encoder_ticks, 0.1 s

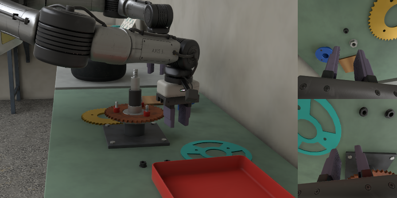R joints 79 47 -92 92 83 -80 -65, 559 -274 95, 0 2 -100, -94 -35 0, 30. L joints 86 22 -91 92 86 -87 -41, 534 45 161, 0 0 -100, -92 38 0, 30. Torso joints 373. Base. Camera 419 -1238 418, 7 96 -27, 100 -6 3
2945,2579,1006,3091,2992,1138,1308,30,3023,2293,1008,3099,3025,1057,1578,30,373,0,0,2048

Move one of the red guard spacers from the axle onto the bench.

2962,2587,1014,3195,3002,1124,1545,30,3024,2293,1008,3100,3026,1056,1578,30,371,0,0,2048
